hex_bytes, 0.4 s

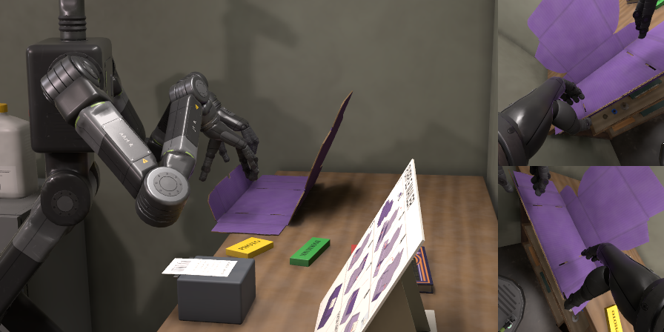R -62 441 1823, -6 100 -3, 92 7 38, 96, tips 15 -12 123, 21 106 124, 4 106 125, -13 107 121, -28 104 102. L -41 447 2062, 10 99 -2, -97 11 23, 43, tips 15 -18 124, 21 -76 126, 4 -76 125, -13 -77 121, -28 -79 110. Base. Camera 1398, 0 22 97, 100 2 0

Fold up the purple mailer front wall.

80080080080080080001780080080080080080080080080080080080080080080080081198B800800800A6D8007B77FD8008538008008477FA8018448017FF831800800800800
